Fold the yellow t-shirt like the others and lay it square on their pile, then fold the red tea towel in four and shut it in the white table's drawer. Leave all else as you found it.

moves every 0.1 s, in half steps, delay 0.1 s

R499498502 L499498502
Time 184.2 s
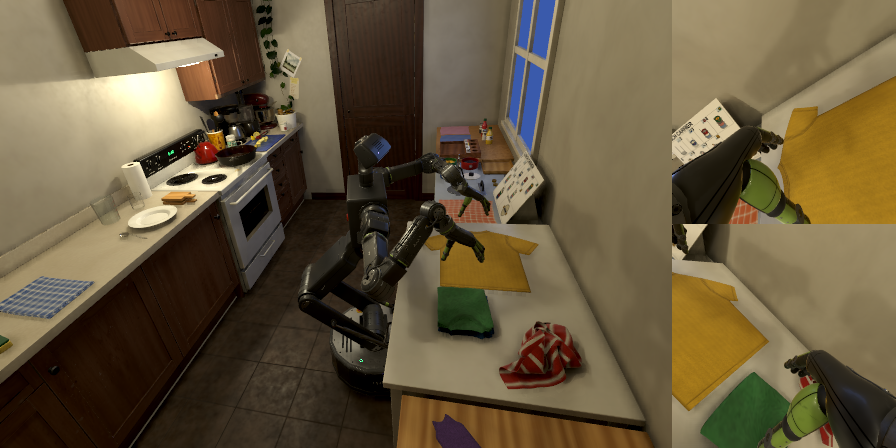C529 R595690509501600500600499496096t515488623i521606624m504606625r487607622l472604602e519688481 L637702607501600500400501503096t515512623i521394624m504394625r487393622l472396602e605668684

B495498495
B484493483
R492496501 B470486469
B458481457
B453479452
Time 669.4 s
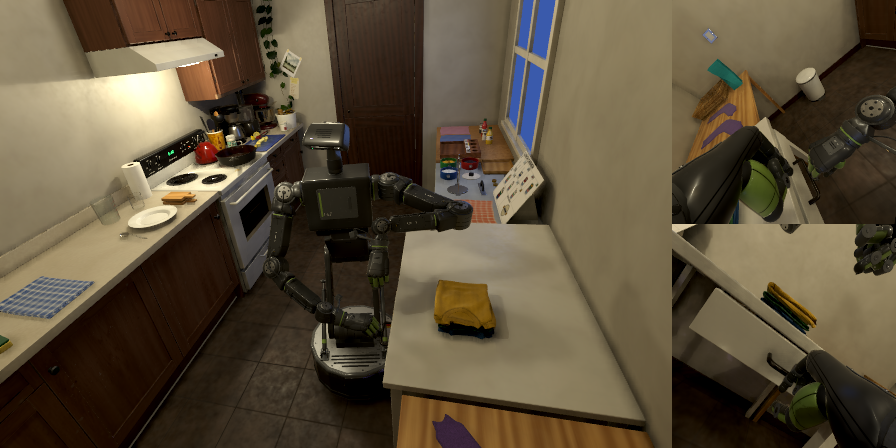C529 R519766502556582486579442481005t515532624i515561625m507544574r491541566l479539560e417718558 L518714508500600500525500597000t521456580i518453624m506456574r490460566l477461560e601666544

hold
R506496500i498506501
R510496501
R511496499
R511496499e508496491
R511496499e508496491
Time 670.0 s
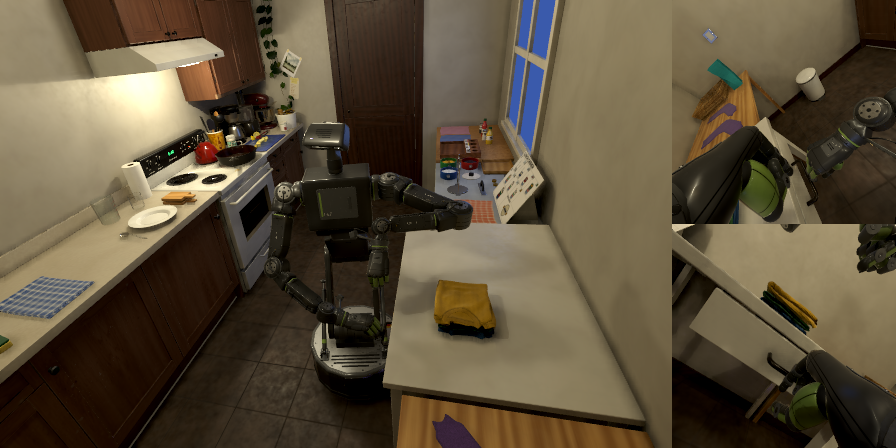C529 R520766502556582486579442481006t515532624i515562625m507544574r491541566l479539560e418718557 L518714508500600500525500597000t521456580i518453624m506456574r490460566l477461560e601666544

R508496499i499505501e508498494
Re505498497
hold
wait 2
R506496500
R508496499
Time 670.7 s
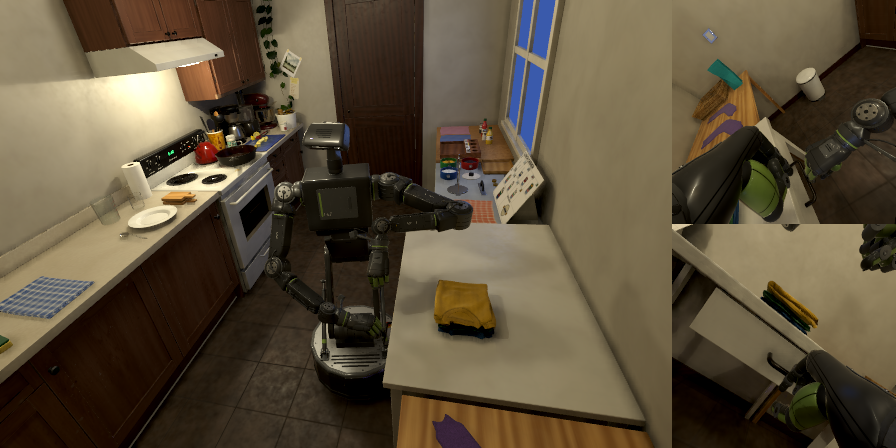C529 R522766501556582486579442481006t515532624i515562626m507544574r491541566l479539560e419718556 L518714508500600500525500597000t521456580i518453624m506456574r490460566l477461560e601666544

R511496499i499504501
R510496501
R507496501
hold
R504498501
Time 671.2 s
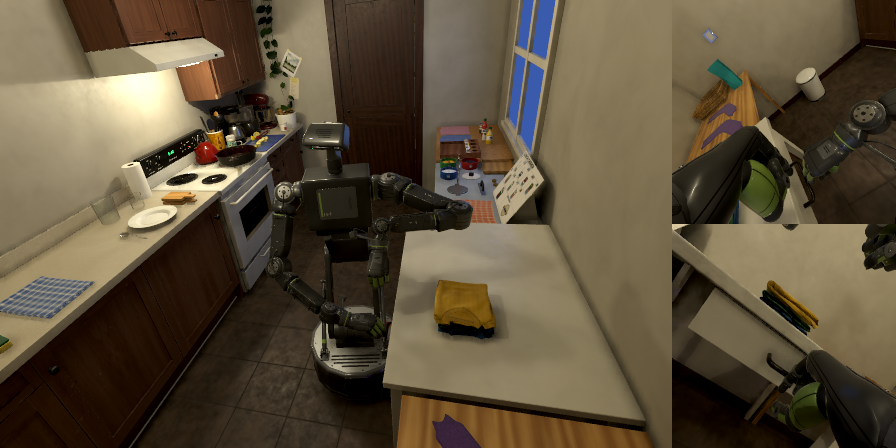C529 R523766501556582486579442481005t515532624i516560626m507544574r491541566l479539560e420718556 L518714508500600500525500597000t521456580i518453624m506456574r490460566l477461560e601666544

hold
Ri499507501
R507498501i498507501
R510498501
R513498500i498508501
R514498499i498509501
Ri498511501
Ri498513502
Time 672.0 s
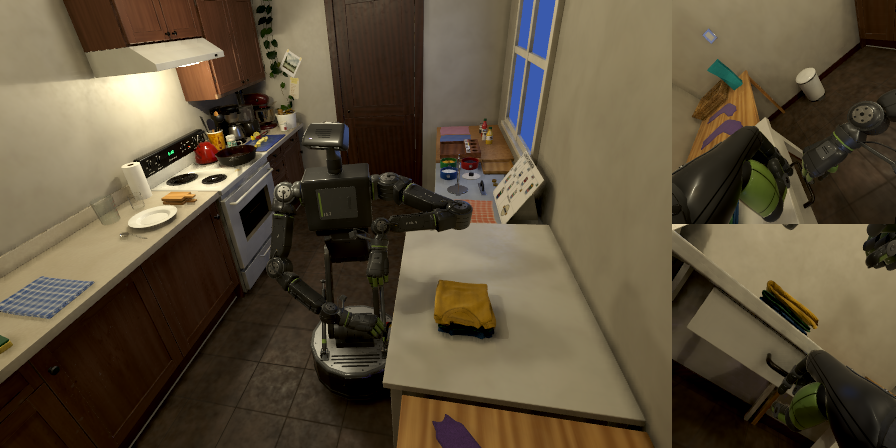C529 R524766501556581486579442481003t515532624i516557625m507544574r491541566l479539560e421718556 L518714508500600500525500597000t521456580i518453624m506456574r490460566l477461560e601666544

Ri497514502
Ri497516503
R509498502i497517503
R499498504i497518503
R486496507i497517502
R478494507i497514501
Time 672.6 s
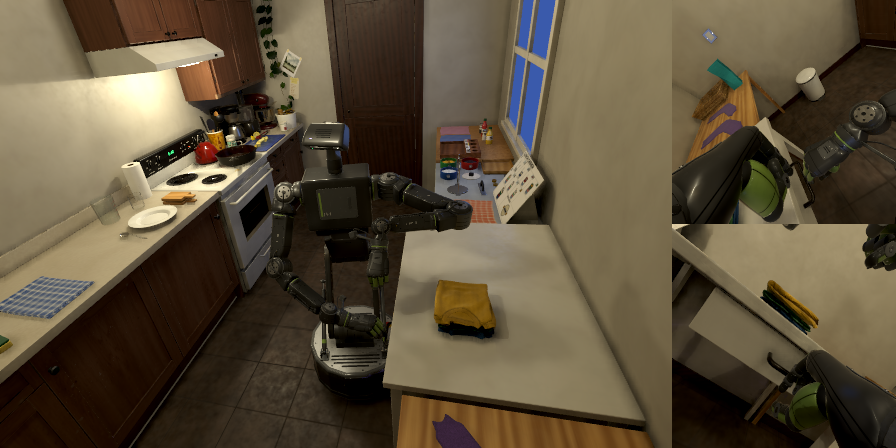C529 R523766501556582486579442481006t515532624i515563626m507544574r491541566l479539560e421718556 L518714508500600500525500597000t521456580i518453624m506456574r490460566l477461560e601666544

R471492509
R467494511i499502500
R465496510t500496500i501494499
R465494510i501491499e468494507
R464492511t500493500i501496499e465492507
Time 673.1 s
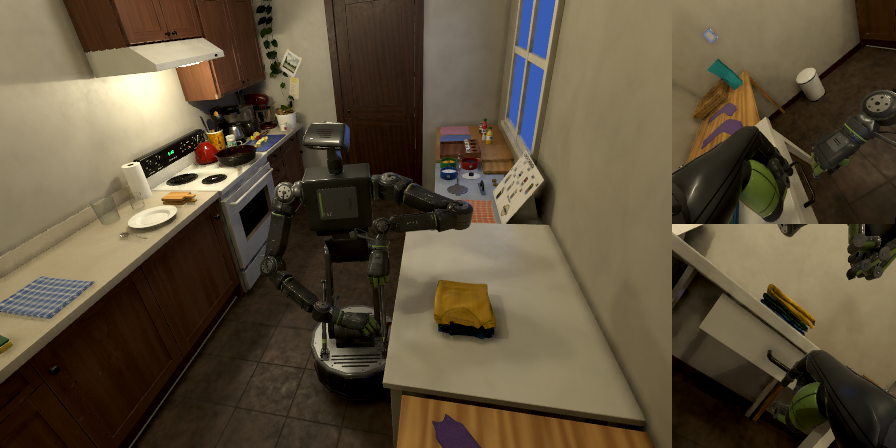C529 R515765503556582486579442481012t515531624i514571626m507543574r491541566l479539560e413718559 L518714508500600500525500597000t521456580i518453624m506456574r490460566l477461560e601666544

R461488512e462492510
R461484514t500494500i500504499e461490512
R461482514t500495500i500504500e461488512
R460480513t500495500i500505500
R461478512t500495500i500505500
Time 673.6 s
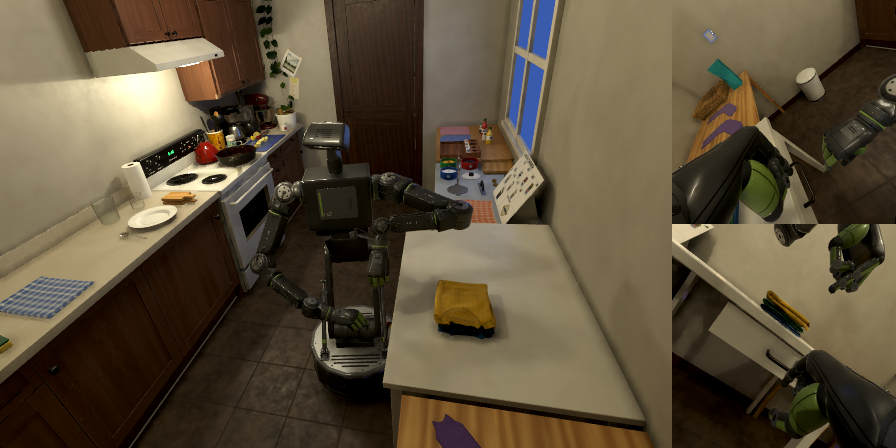C529 R504762506556582486579442481020t515522624i515571625m507543574r491541566l479539560e403715561 L518714508500600500525500597000t521456580i518453624m506456574r490460566l477461560e601666544

R463478513t500495500i500505500
R466478513t500494500i500506500
R468476512t500495500i500505500
R470476511t500494500i500506500
R472478511t500495500
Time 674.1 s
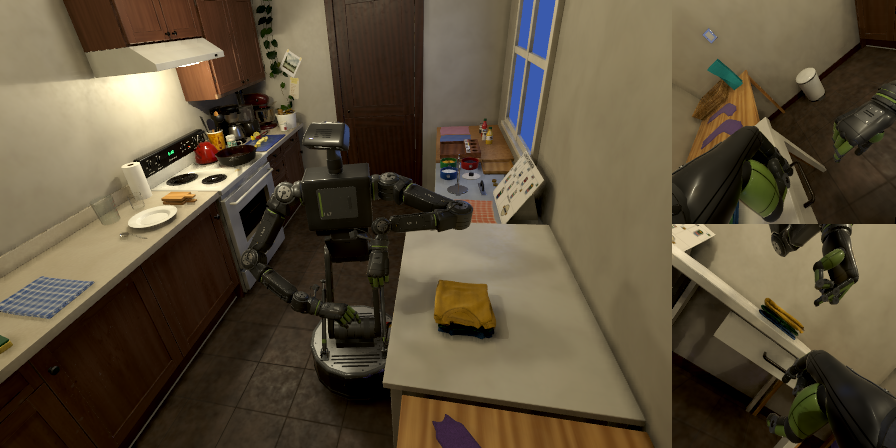C529 R495756509556582486579442481031t515515624i515579625m507543574r491541566l479539560e393711565 L518714508500600500525500597000t521456580i518453624m506456574r490460566l477461560e601666544

R475480510t500493500i500506500
R479480509t500495500
R481480507t500493500i500507500
R481480507t500496500e477480502
R479480509t500493500i500507500e477480502
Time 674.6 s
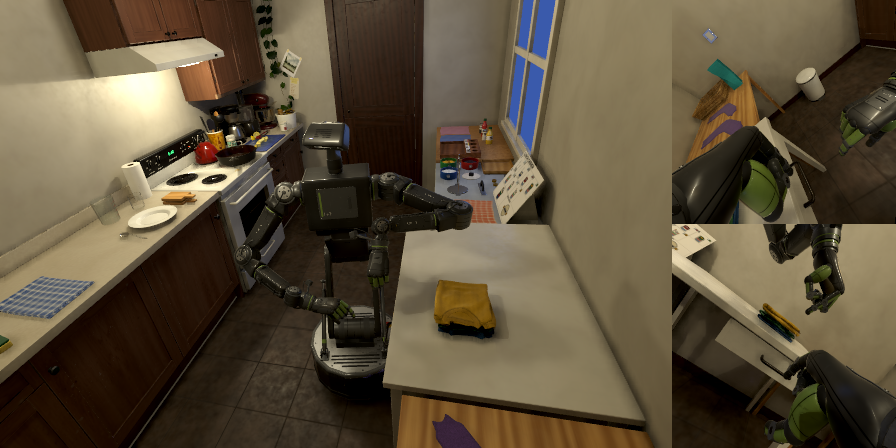C529 R489751511556582486579442481044t515506624i515587625m507543574r491541566l479539560e386708567 L518714508500600500525500597000t521456580i518453624m506456574r490460566l477461560e601666544

R482480509
R484480507500500503500t500493500i500506500
R484480507t500495500i500505500
R485480508t500494500i500506500
R486480507t500495500i500505500
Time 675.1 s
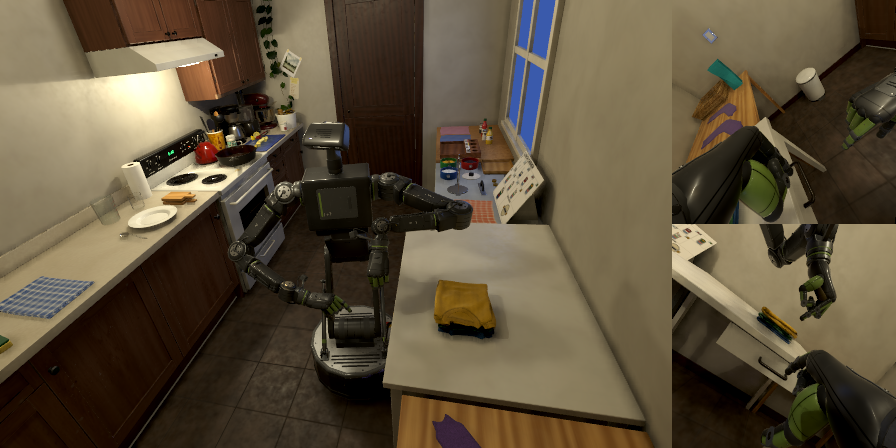C529 R484746513555583486580444481058t515497624i515597625m507543574r491541566l479539560e380702568 L518714508500600500525500597000t521456580i518453624m506456574r490460566l477461560e601666544

R488478505502500501500t500494499i500505499
R489480504t500495499i500504499
R492480506500500503500t501495499i501504499
R493482505
R496486502
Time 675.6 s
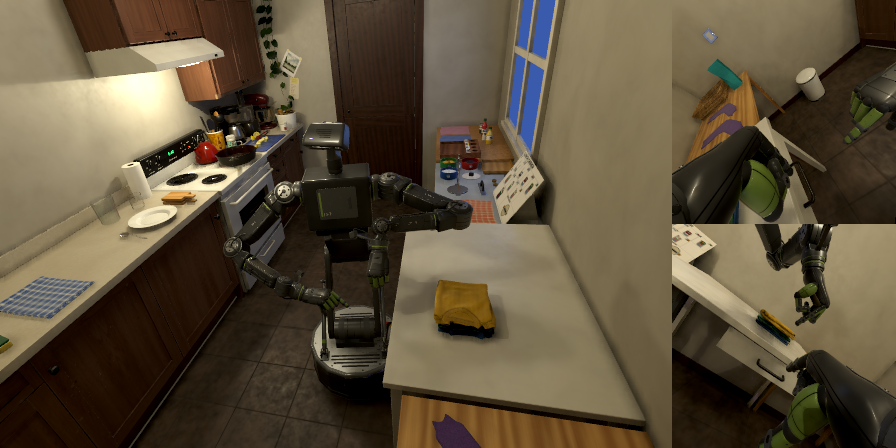C529 R481741514553583487581445480070t515489623i515603624m507543574r491541566l479539560e376698568 L518714508500600500525500597000t521456580i518453624m506456574r490460566l477461560e601666544

hold
R500498503
R500498503
Li499499500
Lt500500508i499491502m500501504r500500501
Lt498508529i499475504m499498520r500502513l501502505
Lt495532543i499454503m498477542r498490539l501500526
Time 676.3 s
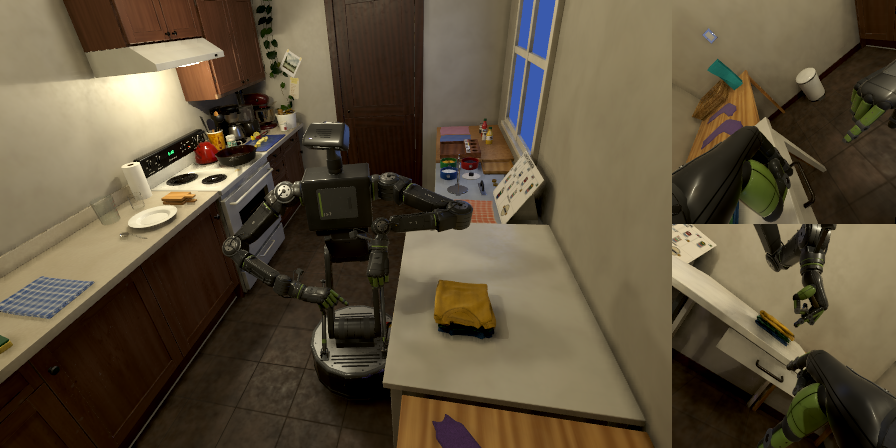C529 R480740514553583487581445480071t515488623i516605624m507543574r491541566l479539560e376697568 L518714508500600500525500597000t521456584i517451625m506457576r490460566l478461560e601666544

Lt495551535i502448498m498445545r497454554l497475546
Lt496546517i505462496m499447531r496436542l493440539
Li503483496m500463510r499444517l492440519
Lt499512497i503492498m500483500r501475501l498462499
Lm500490499r501489498l501488495
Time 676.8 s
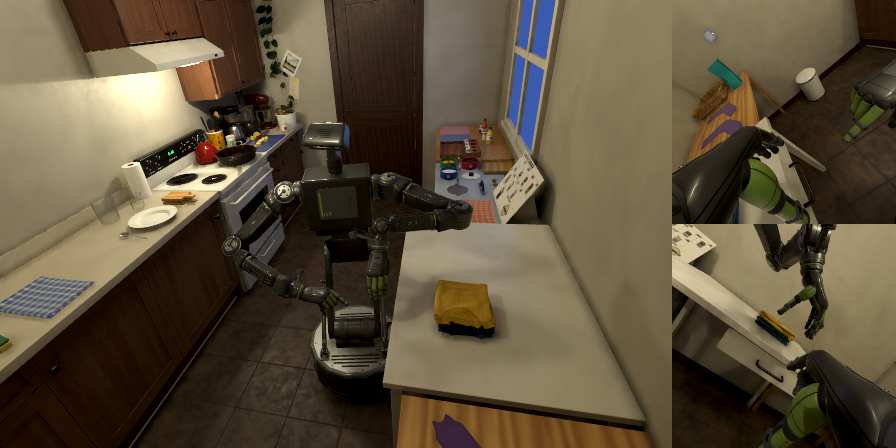C529 R480740514553584487581445480071t515488623i516605624m507543574r491541566l479539560e376697568 L518714508500600500525500597093t515508624i520397625m504402626r487400623l471406608e601666544

Ll501492496
Lm500497500
hold
hold
hold
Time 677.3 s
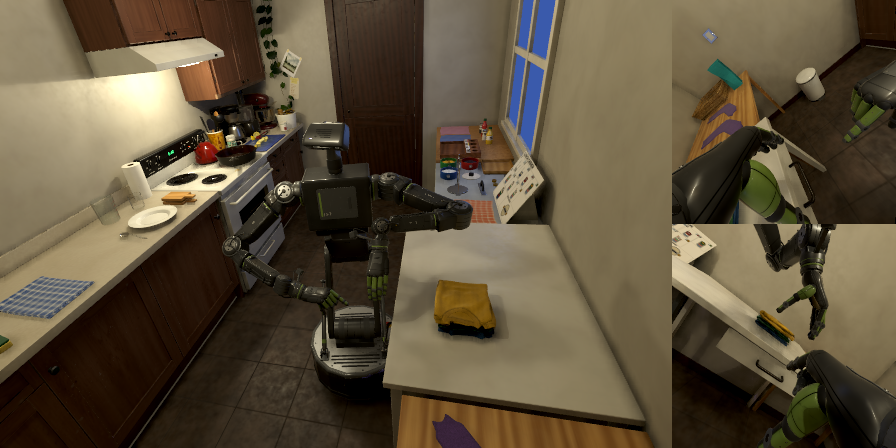C529 R480740514553583487581445480071t515488623i516605624m507543574r491541566l479539560e376697568 L518714508500600500525500597096t515512623i521394624m504393625r488393622l472396603e601666544

hold
hold
hold
hold
hold
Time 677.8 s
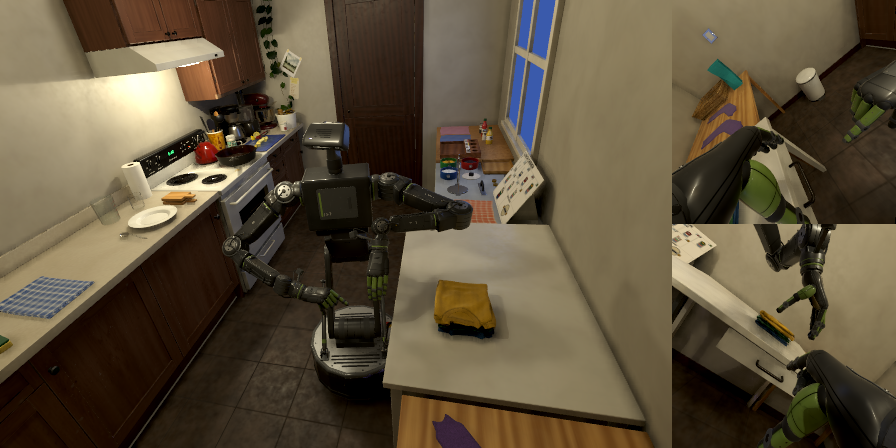C529 R480740514553583487581445480071t515488623i516605624m507543574r491541566l479539560e376697568 L518714508500600500525500597096t515512623i521394624m504393625r488393622l472396602e601666544

hold
hold
hold
hold
hold
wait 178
done
